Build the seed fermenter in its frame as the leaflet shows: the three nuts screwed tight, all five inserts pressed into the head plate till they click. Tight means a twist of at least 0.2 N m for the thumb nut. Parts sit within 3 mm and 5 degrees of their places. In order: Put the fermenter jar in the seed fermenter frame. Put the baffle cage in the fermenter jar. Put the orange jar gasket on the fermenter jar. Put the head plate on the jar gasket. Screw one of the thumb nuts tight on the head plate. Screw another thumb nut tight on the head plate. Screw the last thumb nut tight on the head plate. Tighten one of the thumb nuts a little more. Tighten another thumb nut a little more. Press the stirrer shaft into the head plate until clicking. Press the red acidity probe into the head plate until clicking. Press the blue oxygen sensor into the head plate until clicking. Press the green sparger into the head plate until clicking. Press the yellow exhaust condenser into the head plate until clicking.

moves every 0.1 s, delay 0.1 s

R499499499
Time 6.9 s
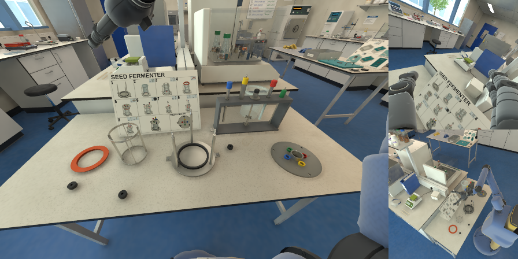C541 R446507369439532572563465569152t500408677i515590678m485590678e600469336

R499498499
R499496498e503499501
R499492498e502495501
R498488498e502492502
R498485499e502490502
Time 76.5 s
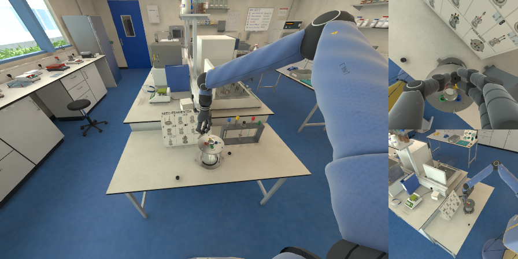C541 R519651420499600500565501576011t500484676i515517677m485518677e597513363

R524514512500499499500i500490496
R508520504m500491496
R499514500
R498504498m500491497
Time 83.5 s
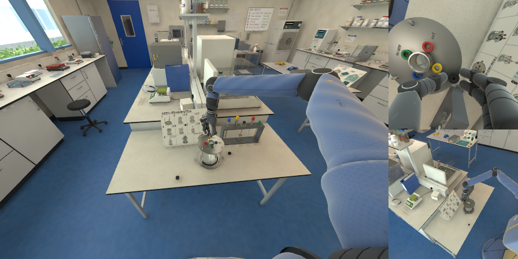C541 R526662424499600500438500578028t500474676i515524677m485525677e612549365

R499498500501450500500t500501500
R500498500500450500500
R500499500500450499500e495489501
R500499500501450499500
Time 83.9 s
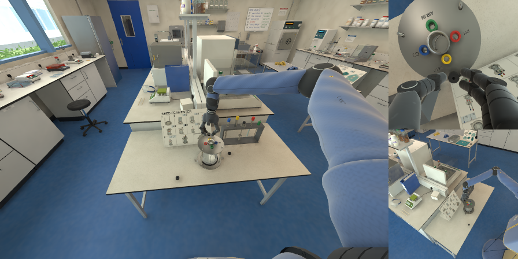C541 R526662425499600500401499517028t500474676i515525678m485524678e611544365

R499498500501450500500e494488501
R499498499500450500500
R499498499500450500500
R499498499500450500500e492487501
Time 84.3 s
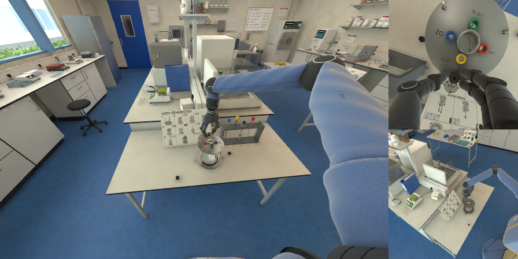C541 R526662425499600500415499447028t500474676i515525678m485524678e609539365

R498498500500450500500
R498497500501450500500
R498499499501449500500e492488501
R499498499501448500500
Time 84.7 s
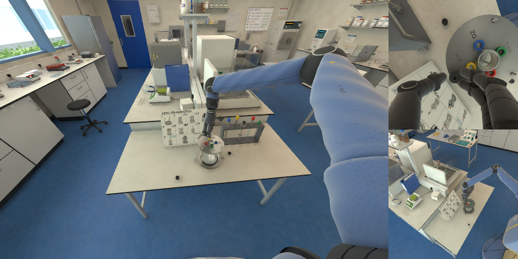C541 R526662425499600500472500404028t500474676i515525678m485524678e606532365

R498498499500448499500
R498498498500448499500e488486501
R498498498500448500500
R499498499501448500500e491484499
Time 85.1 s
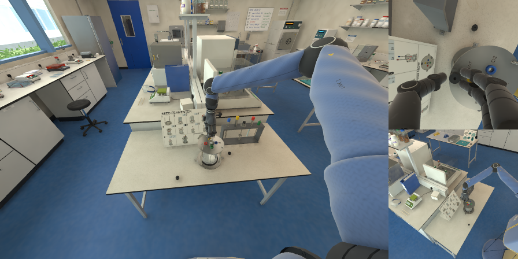C541 R526662425500600500546500411028t500474676i515525678m485524678e602525365

R499498499501448500500
R499498498500447500500
R499498498500447500500e486485500
R499498498500448500500
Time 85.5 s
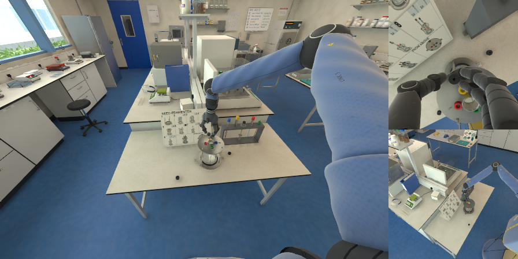C541 R525662425500600500595500468028t500474676i515525678m485524678e597517364

R499498498500448500500
R499499497500448500500
R499498498501447500500e483484499
R500498498501446500500
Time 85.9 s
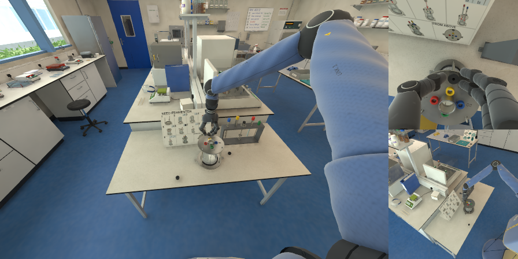C541 R525662424499600500591501542028t500474676i515525678m485524678e591510363

R500497498500457500500
R500498498500479500500
hold
R500499499500500500500
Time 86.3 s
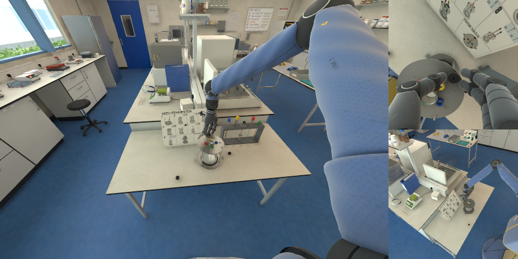C541 R526662424499600500560500580028t500474676i515525678m485524678e588506363

hold
hold
R498499498500503500500t500504500i500494500m500495500
R497499498500507500500e504511503
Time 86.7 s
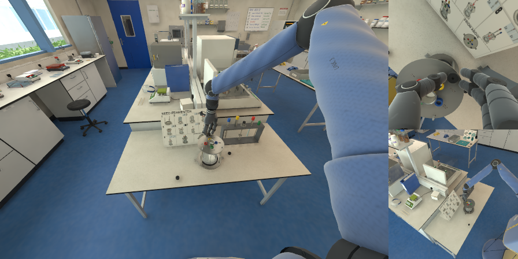C541 R526662424499600500561501579028t500474676i515525678m485524678e588506363

R498500498500511500500t500504500i500494500m500495500
R498499499500516500500t500504500i500496500m500495500
R499499499500530500500t500502499i500498499m500498499
R498499499500544500500t500510497i500492497m500492497
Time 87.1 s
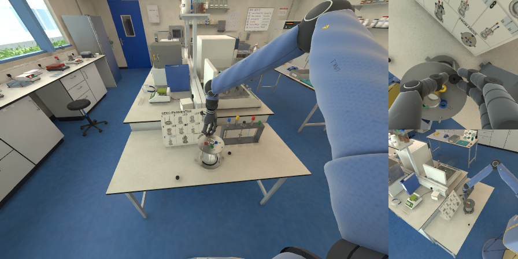C541 R525662424499600500575501566017t500479676i515518678m485519678e591510363

R498499499500552500500t500517492i500486494m500486494
R499498500500554500500t500520491i500484493m500484493
R499498500500553500500t500518492i500485494m500485494e511521504
R499498500500552500500
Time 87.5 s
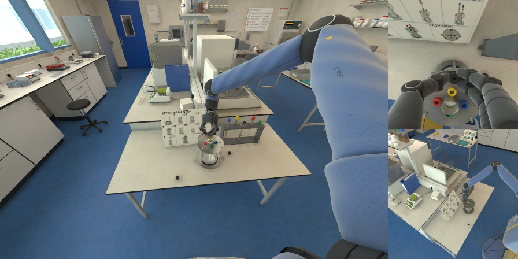C541 R525662424499600500600501497011t500482675i515515677m485516677e598518364

R499498500500552500500
R499498499500552500500e509520502
R499498499500552500500
R499498499500551500500
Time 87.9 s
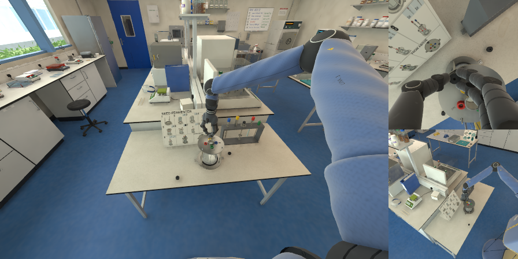C541 R525663425499600500577501436011t500482675i515515677m485516677e601524365

R499498499500551500500t500516493i500486495m500487495e507519502
R499498498500552500500
R499498498500552500500
R499498498500552500500e507518501
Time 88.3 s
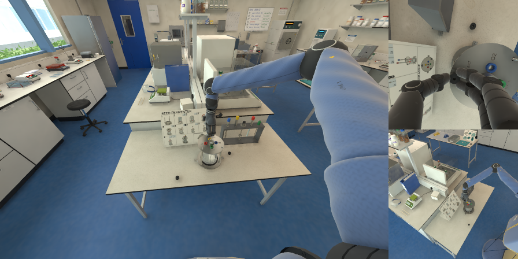C541 R526662425500600500503500400011t500482675i515515677m485516677e606533365

R499499498500551501500
R498499497500551501500e505517501
R498498497500551500500t500515494i500488495m500488496
R498498497499552500500
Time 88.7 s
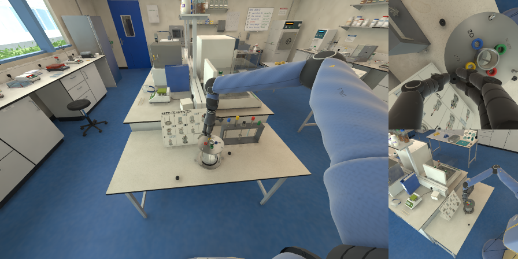C541 R526663425499600500435500424011t500482675i515515677m485516677e609539365

R498499497500552500500m500489496e503516501
R498499497500551500500t500515494i500489496m500490496
R497499497500551500500t500514494i500490496e501513501
R497499498500550501500t500513495m500491497
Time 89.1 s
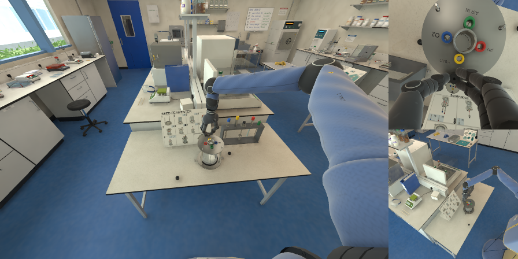C541 R526663424500600500401500489011t500481676i515515677m485516677e610545365

R497499498500550501500
R497499497500549500500e501516501
R497499498500549500500i500491497
R496499498500549500500e499511501
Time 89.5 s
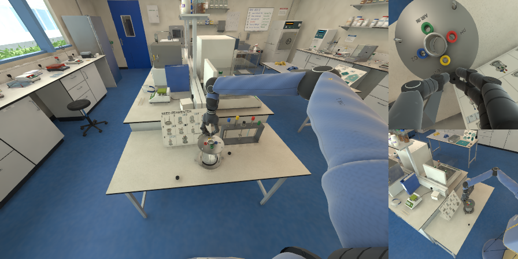C541 R526663424500600500418500558011t500481676i515515677m485516677e612551365

R496499498500549501500e501511500
R496499498500549501500e501512500
R496499498500549500500t500512495m500492497e500513501
R497499498500540500500i500492497e499510501
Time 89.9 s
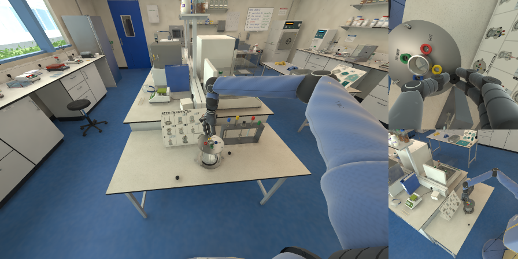C541 R526662424499600500477500597011t500481676i515515677m485516678e612554365

R497499498500521500500t500511496
hold
hold
hold
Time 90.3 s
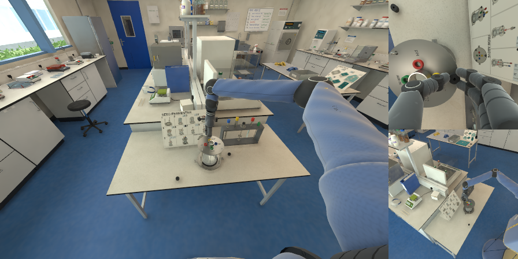C541 R526665424500600500505500600012t500482676i515515678m485517678e612557365

R497498499500497500500t500506498i500495498m500495498
R498497500500493500500t500501500i500499500m500499500e498490501
R498496500500489500500t500499500i500501500m500501500e497483501
R498496499500484500500t500498500i500503500m500503500e497492501
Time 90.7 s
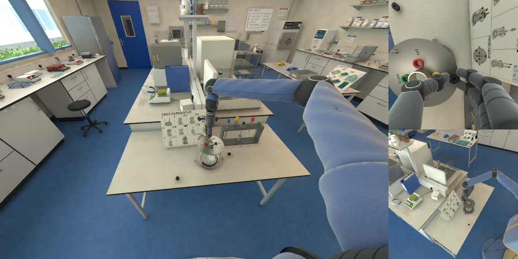C541 R525664424500600500499500600013t500480676i515516678m485517678e612553365

R499497499500471500500t500497499i500504500m500504500
R500498499500458500500t500496499i500507500m500506500
R500498499500452500500t500495500i500506500m500506500
R500498499500451500500t500495501i500505500m500504500e496489501
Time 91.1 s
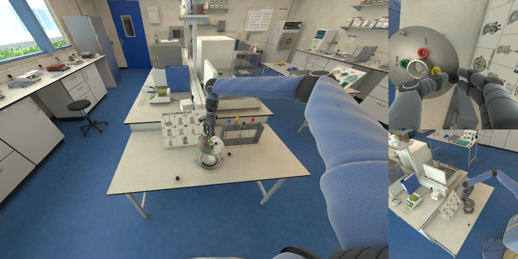C541 R526664424499600500454500589023t500476676i515521678m485522678e612551365

R500498500500451500500t500499501
R500498500501451500500
R500499500501450500500
R500498500500449499500e495488501
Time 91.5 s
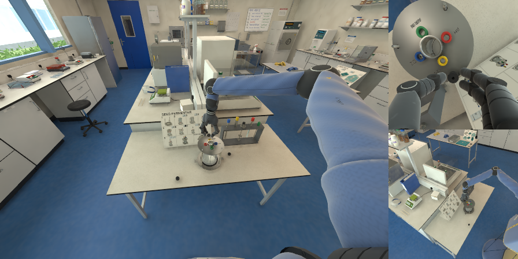C541 R526664424499600500407499536028t500474677i515524678m485525678e611546365

R499498500500449499500
R499498500500449500500e494487501
R499499499500449500500
R499498500501448500500
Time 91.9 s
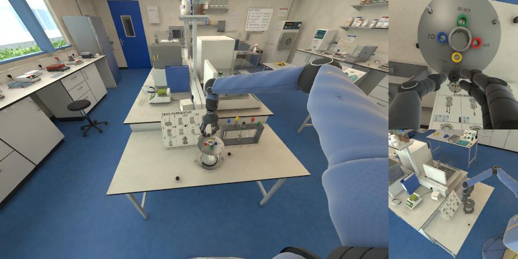C541 R526664425499600500407499464028t500474677i515525678m485525678e608540365

R499498500501448500500e492486501
R499498499500449500500
R498497499500449500500
R499498499500449500500e491487501
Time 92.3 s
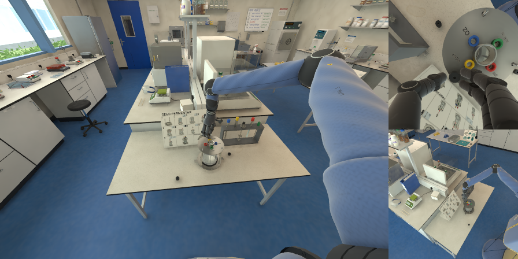C541 R526664425499600500457499410028t500474677i515525678m485525678e606534365

R498498499501448500500
R498498499501448500500
R498498498501449500500e488486501
R498498499500449500500
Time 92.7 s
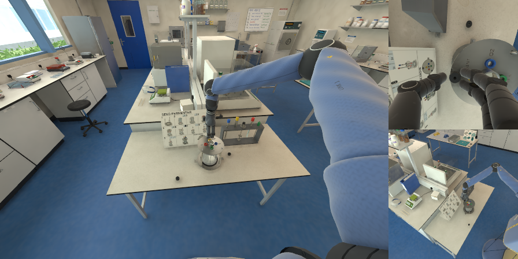C541 R525664425499600500530500405028t500474677i515525678m485525678e602527365

R498498499500448499500
R499498498501449500500
R499498498501449500500e488484499
R499498498500448500500
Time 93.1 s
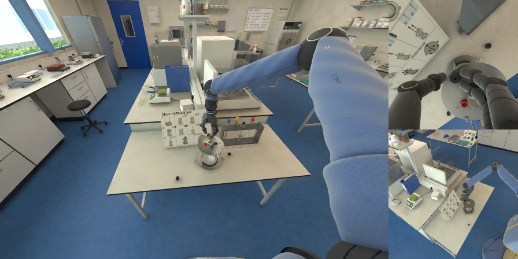C541 R525664425499600500587501451028t500474677i515525678m485525678e597519365

R498498498500447500500
R499498498500446500500
R499498497500445500500e482482499
R500498498501446500500
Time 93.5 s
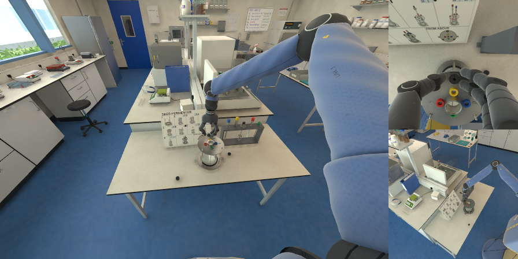C541 R525664425499600500597501526028t500474677i515525678m485525678e590511364

R500498498501446500500
R500498498500460500500
R499498499500481500500
hold
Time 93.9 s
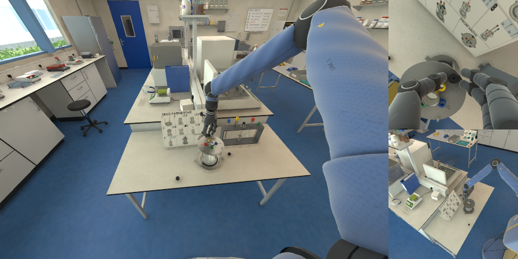C541 R525664424499600500561501579028t500474677i515525678m485525678e585506363

hold
Rt500501500
R500499498500503500500t500505500i500495500m500495500
R499500497500507500500e507512503
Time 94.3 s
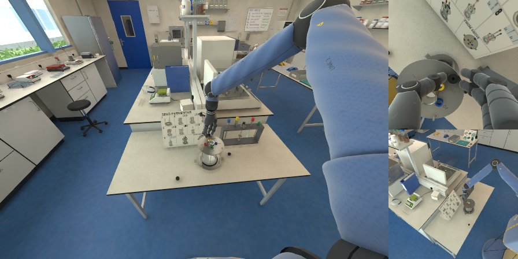C541 R525664424499600500561501580027t500475677i515525678m485525678e586506363

R499501497500510500500t500505500m500495500
R499500498500515500500t500504500i500495500m500495500
R499499499500530500500t500503499i500498499m500498499
R498499500500545500500t500511495i500493497m500493497
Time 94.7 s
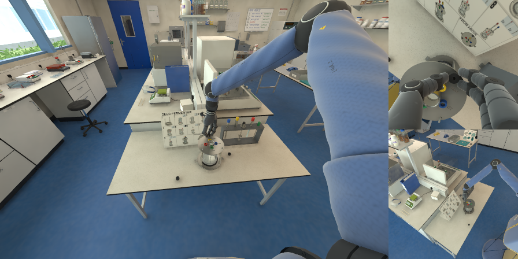C541 R525664424499600500575501566016t500479677i515518678m485518678e590510364

R499499500500553500500t500516493i500490496m500489496
R499499500500554500500t500518492i500488495m500487495
R500498500500554500500t500521491i500486495m500485494e512520503
R500498500500554500500t500521490
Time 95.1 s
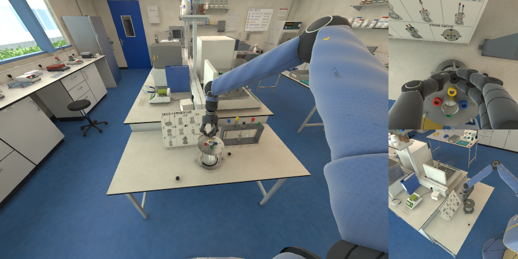C541 R525665424499600500600501497012t500482676i515516676m485517677e597518365

R500498500500553500500t500522490i500486495m500485494
R500498499500552500500t500520491i500487495
R500498499500552500500m500486494e509520502
R500499499500551500500t500519492i500488496m500487495
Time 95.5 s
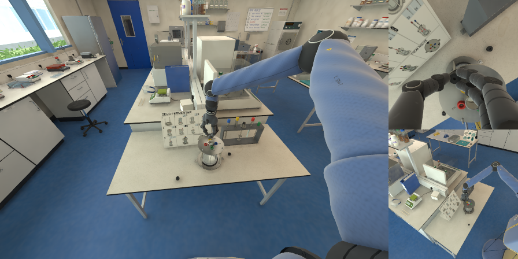C541 R525665425499600500570501428011t500482676i515515677m485516677e602527365

R500498499500551500500
R500499498500552500500t500518492i500489496e506519502
R500499498500551500500
R500499498500551500500t500517493m500488496
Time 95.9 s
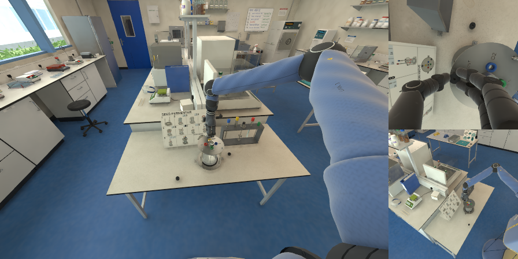C541 R526665425500600500502500400011t500482676i515515677m485516677e605533365

R499499497499552501500i500490496e505517501
R499499497500552500500
R499499497500551500500t500516493m500489496
R499499497500551500500i500491497
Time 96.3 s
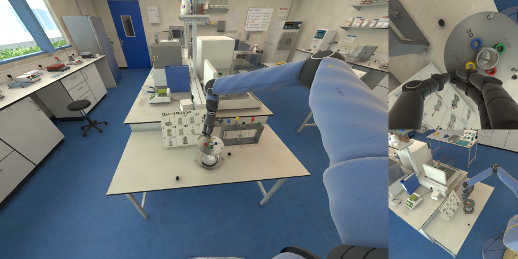C541 R526665425500600500433500426011t500482676i515515677m485516677e608540365

R499499497500551500500t500515494m500490496e503517501
R498499497500551500500
R498499497500551500500e504515500
R498499497500551501500i500492497
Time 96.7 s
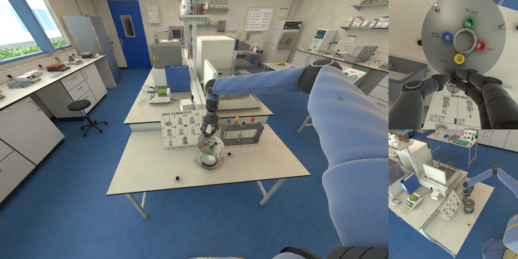C541 R526665424500600500400500491011t500482676i515515677m485516677e611546365

R497499497500551501500e503515500
R497499498499551500500
R497499498499550500500
R496499498500549500500e499513501
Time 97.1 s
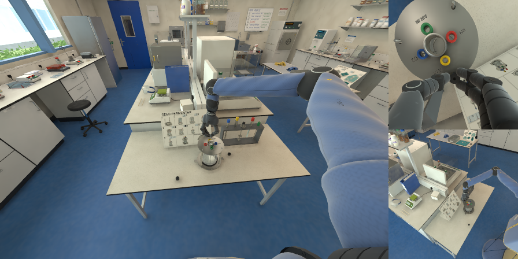C541 R526665424500600500420500560012t500482676i515516677m485516677e612552365

R497499498500549500500e501510500
R497499498500549500500
R497499498500549500500
R497499499500536500500
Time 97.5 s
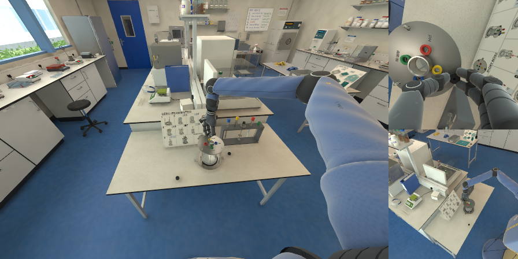C541 R526663424500600500479500598012t500482676i515516677m485517677e613555365

R497499499500517500500
hold
hold
R498498500500496500500t500510496i500494498m500492497e498497501
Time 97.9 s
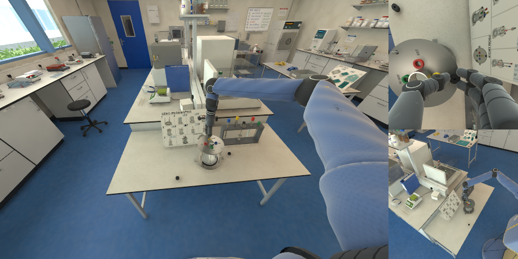C541 R526664424500600500504500600011t500482676i515516677m485517677e612556365

R498497500500493500500t500503499i500498499m500498499e498491501
R499496500500489500500t500499500i500501500m500501500e496485501
R499496500500484500500t500498500i500502500m500503500e497493501
R499496500501471500500t500498499i500503500m500504500
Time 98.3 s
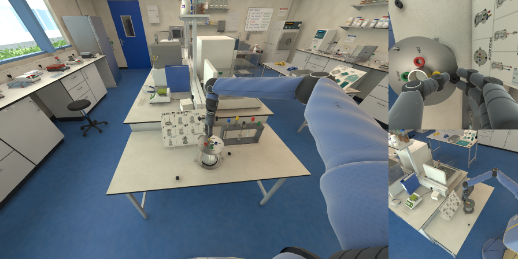C541 R526663424500600500492500600015t500480677i515517677m485518677e612551365

R500497500501458500500t500497499i500505500m500505500
R500499499500452500500t500496500i500505501
R500498499500451500500t500496501i500504501m500503501e496491501
R500498500500451500500i500503501
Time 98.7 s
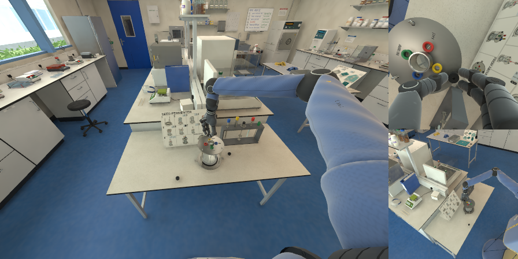C541 R526663424499600500438500578024t500476676i515522677m485523677e612549365

R500498500501451500500t500499500e495489501
R500498500501451500500m500501500
R500498499500449499500i500501500
R500498499500449499500e494488501
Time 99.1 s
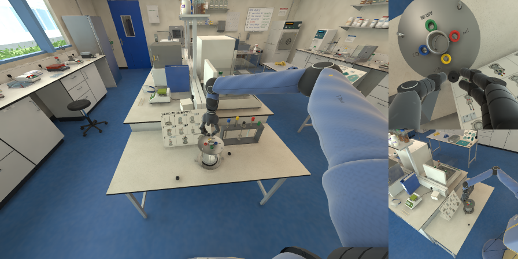C541 R526663425499600500402499518027t500474676i515524678m485524678e610544365

R499498500500449500500
R499499500500449500500e493487501
R499498500501448500500
R498498500501448500500
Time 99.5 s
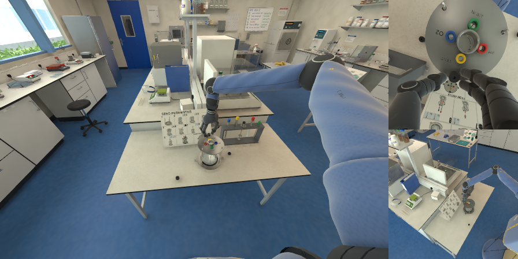C541 R526663425499600500416499446028t500474676i515524678m485525678e608537365

R499498499500449500500e492487501
R498498499500449500500
R498498499501448500500
R499499499501448500500e490487501
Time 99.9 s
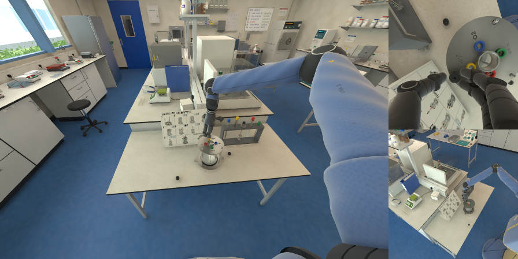C541 R526663425499600500475500403028t500474676i515524678m485525678e605531365

R499498499500449499500
R498497499500449499500
R498498498500449500500e489486500
R498498498501448500500
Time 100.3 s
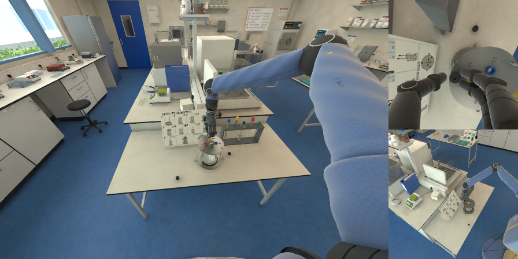C541 R526663425500600500548500412028t500474676i515524678m485525678e600524365

R499498498501448500500
R499498499500447500500e487485500
R499498498500446500500
R498498498500446500500
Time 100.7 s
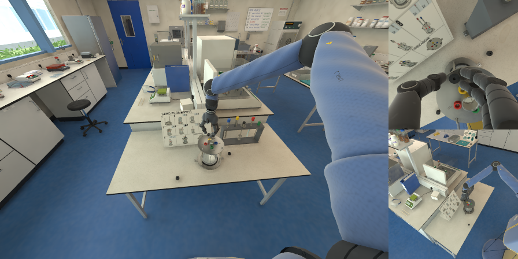C541 R525663425500600500592500461028t500474676i515524678m485525678e597518365

R499499497500446500500e483484499
R499498498500446500500
R500497498501446500500
R500497498501447500500
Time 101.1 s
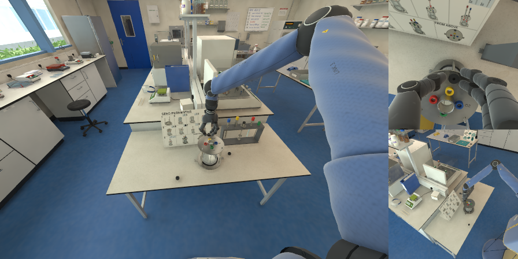C541 R525663425500600500593501538028t500474676i515524678m485525678e590510364

R501498498500462500500
R500498499500483500500
hold
hold
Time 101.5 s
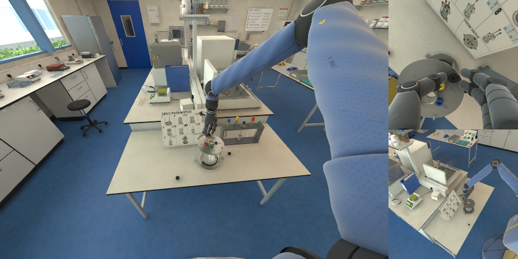C541 R525663424499600500560500580028t500474676i515524678m485525678e586504363

R499500498500504500500t500501500i500498500m500499500
R498501497500507500500t500504500i500495500m500495500e505512504
R498501497500510500500i500495500
R498500498500516500500t500504500i500495500m500495500
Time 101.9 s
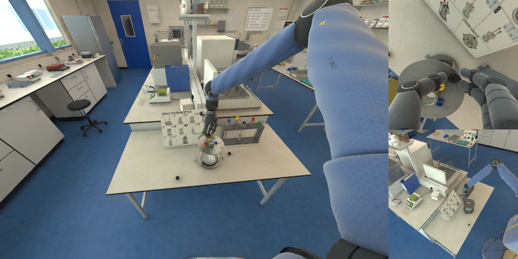C541 R525663424499600500565501576023t500476676i515522678m485522678e588507363

R499499499500530500500t500504500i500496500m500495500
R498499500500545500500t500501500i500499500m500499500
R499499500500553500500t500507498i500495498m500494498
R499499500500554500500t500516493i500488495m500488495
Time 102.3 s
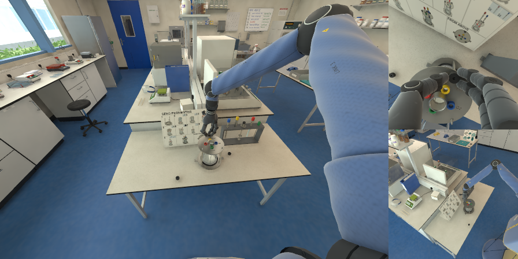C541 R525664424499600500594501535017t500479677i515518678m485519678e594514364

R499499499500554500500t500522490i500483493m500482492e511522504
R499499499500554500500t500520491i500486494m500483493
R499498499500553500500t500520491i500486495m500483493
R499498499500552500500e508520503
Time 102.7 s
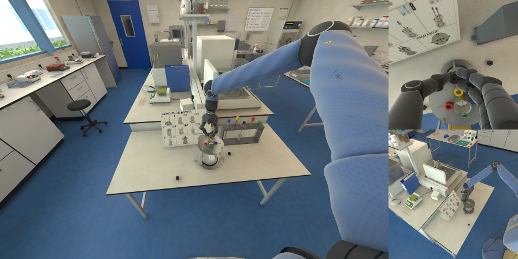C541 R525664425499600500591501459012t500482675i515515677m485518677e599522365

R499498499500551500500
R499498498500552500500
R499499498500551500500e508520502
R499499498500552501500t500519492i500488495m500484494
